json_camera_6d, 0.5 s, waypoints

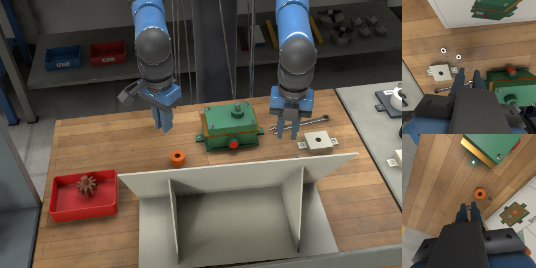R -90 -24 1078, 4 72 70, 78 41 -47, 12. L 210 -4 1078, 4 71 70, -98 -10 15, 22. Base. Camera 839, -4 -72 -70
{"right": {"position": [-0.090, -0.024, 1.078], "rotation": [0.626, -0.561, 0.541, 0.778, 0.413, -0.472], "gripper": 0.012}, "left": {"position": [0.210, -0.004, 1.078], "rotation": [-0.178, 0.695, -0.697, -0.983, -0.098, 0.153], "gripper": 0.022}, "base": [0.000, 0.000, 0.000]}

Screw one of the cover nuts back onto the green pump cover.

{"right": {"position": [-0.091, -0.024, 1.079], "rotation": [0.628, -0.561, 0.540, 0.777, 0.415, -0.473], "gripper": 0.000}, "left": {"position": [0.244, 0.045, 1.101], "rotation": [0.126, 0.688, -0.714, -0.991, 0.115, -0.064], "gripper": 0.022}, "base": [0.000, 0.000, 0.000]}
